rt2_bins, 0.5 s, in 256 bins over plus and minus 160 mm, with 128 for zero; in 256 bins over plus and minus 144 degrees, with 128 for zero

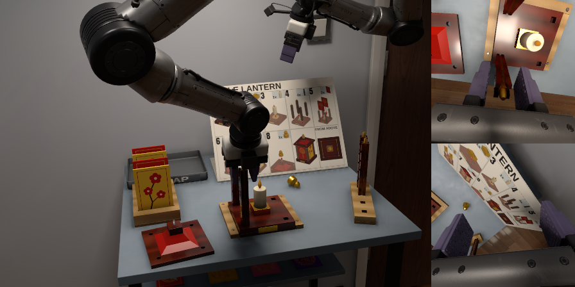R 364 -240 369, 34 -3 -94, 32 -94 14, 94. L 247 172 159, 24 -20 -95, -64 -76 0, 36. Base. Camera -301 895 593, 61 -70 -36, -77 -64 -6

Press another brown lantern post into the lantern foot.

0 128 128 128 128 128 128 0 113 100 189 128 128 126 158 128 128 128
